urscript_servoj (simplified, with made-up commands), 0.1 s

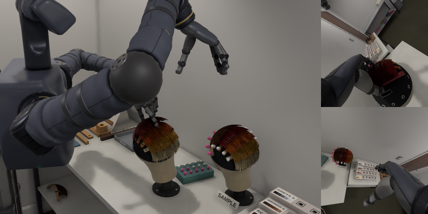R joints 130 40 -84 100 94 -97 61, 487 -148 618, 0 0 -100, 100 0 0, 96, tips 15 -12 123, 21 106 124, 4 106 125, -13 107 122, -28 104 102. L joints 77 80 -78 139 77 -44 -7, 412 188 325, 32 -2 -95, -40 90 -15, 53, tips 15 -1 125, 15 -93 126, 6 -45 63, -10 -43 56, -22 -42 51. Torso joints 755. Base. Camera 189 -1001 849, 20 91 -36, 98 -21 3
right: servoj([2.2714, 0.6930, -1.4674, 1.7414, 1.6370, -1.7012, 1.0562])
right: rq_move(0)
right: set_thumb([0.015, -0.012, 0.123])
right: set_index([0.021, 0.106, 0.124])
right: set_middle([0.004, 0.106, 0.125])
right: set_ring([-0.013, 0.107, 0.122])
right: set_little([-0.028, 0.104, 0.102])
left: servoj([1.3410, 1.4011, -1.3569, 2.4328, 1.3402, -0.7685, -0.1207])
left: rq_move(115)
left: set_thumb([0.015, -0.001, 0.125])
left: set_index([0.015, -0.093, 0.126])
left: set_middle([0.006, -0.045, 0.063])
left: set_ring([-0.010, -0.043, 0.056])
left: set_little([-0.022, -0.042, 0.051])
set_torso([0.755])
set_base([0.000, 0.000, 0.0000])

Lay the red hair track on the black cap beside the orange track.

left: servoj([1.3378, 1.3915, -1.3591, 2.4282, 1.3291, -0.7684, -0.1143])
left: rq_move(155)
left: set_thumb([0.015, -0.012, 0.125])
left: set_index([0.016, -0.082, 0.127])
left: set_middle([0.006, -0.044, 0.063])
